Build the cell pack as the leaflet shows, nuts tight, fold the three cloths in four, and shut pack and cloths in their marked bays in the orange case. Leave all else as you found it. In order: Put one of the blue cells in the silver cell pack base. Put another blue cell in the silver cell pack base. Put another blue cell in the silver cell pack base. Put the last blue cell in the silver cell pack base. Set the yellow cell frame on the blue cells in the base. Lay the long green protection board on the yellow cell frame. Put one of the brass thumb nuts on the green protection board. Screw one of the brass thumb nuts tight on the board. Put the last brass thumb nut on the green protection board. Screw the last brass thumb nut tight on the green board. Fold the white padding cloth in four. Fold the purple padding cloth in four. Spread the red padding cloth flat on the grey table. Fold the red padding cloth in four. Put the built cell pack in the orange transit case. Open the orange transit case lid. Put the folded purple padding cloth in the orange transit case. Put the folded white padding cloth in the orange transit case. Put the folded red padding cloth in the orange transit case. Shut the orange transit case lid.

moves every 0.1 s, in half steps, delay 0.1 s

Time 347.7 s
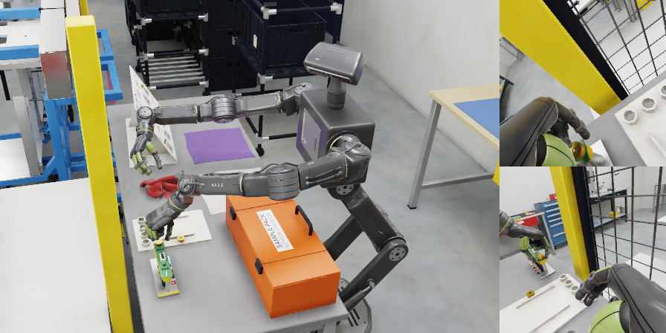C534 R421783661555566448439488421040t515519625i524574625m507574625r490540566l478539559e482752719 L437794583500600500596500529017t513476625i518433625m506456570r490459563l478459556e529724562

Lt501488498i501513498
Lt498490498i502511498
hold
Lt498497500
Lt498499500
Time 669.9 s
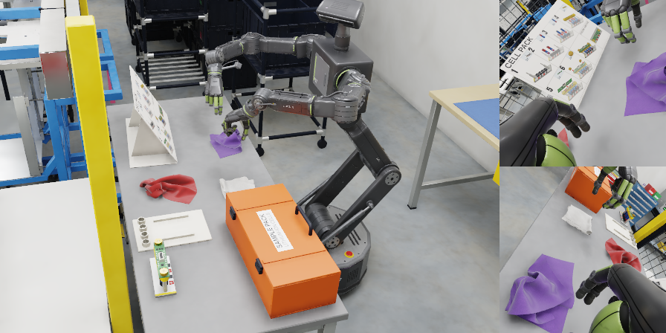C534 R473786785500600497505497400044t514517624i524576625m507576625r490540566l478539559e508745875 L495773711497600502587504450045t515483625i524423626m507423626r490460566l478461559e587720670

R499500504 L492514528500512500500
R497502505t501501500 L486522538498516501500i500501500m500501500
R495502506 L482528545498520501500
R496502507m500499500 L480530552501524502500t500499500
R496502507t500506500i500497500m500497500r500500499 L481532554501526502500
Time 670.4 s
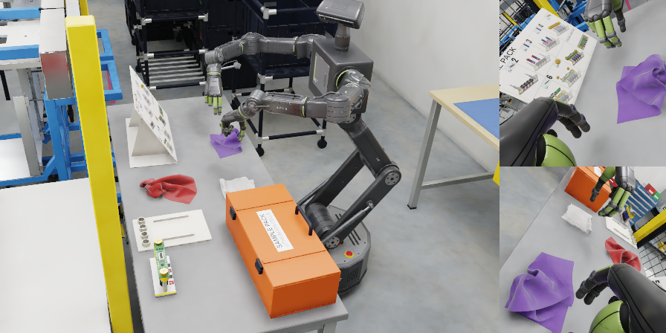C534 R472786786500600497505497400044t515517624i524576625m507576625r490540566l478539559e508745875 L491778719497600502579503439044t515483625i524424626m507424626r490460566l478461559e579722672

R495502510500498500500t500501500i500499500m500499500r500501500 L481532554500526500500e449516524
R493504511t500506499i500497499m500497499r500500499 L481532554500526500500e444514529
R491506511t499500500i500499500m500499500r500500501 L481532554500524500500e450526528
R491506511498498501500t500499500 L480534552500524500500e452532529
R493504511t500498500i500501500 L480534552501524502500e452526533
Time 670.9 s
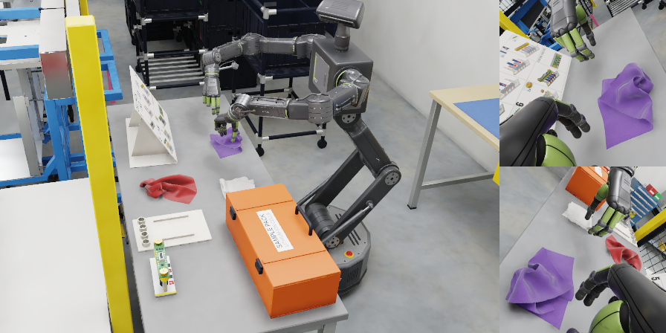C534 R469788788500600497506497400036t515522624i523573625m507573625r490540566l478539559e508746875 L485787733498600503562503421043t515482625i524424626m507424626r490460566l478461559e566728679

R495504510t500499500i500499500 L482536549501522502500e454530535
R494504508i501500500m500499500 L486540542500518500500e458534534
R494504508500498500500t500505500i500497500m500497499r500500499 L491548532500512500500
R495502506t500499500i500501500m500499500 L495552525501506502500
R497502503t500505500i499498500m500497500 L499554517
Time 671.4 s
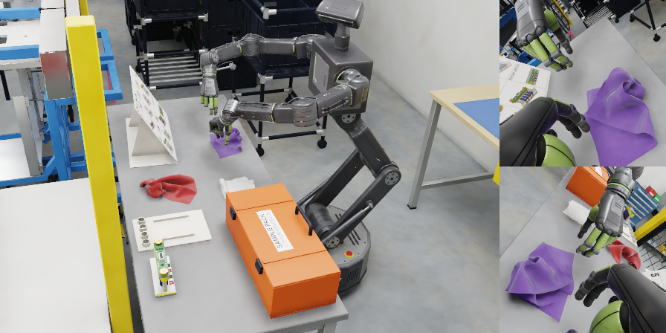C534 R467790791500600496507496400036t515521624i524573625m507572625r490540566l478539559e508747876 L480799745499600503546503411043t515482625i524424626m507424626r490460566l478461559e555736687

R499500502t500498500i500501500m500501500 L500544508
L503532503
R501498502 L502518501
R501498502
L502500499
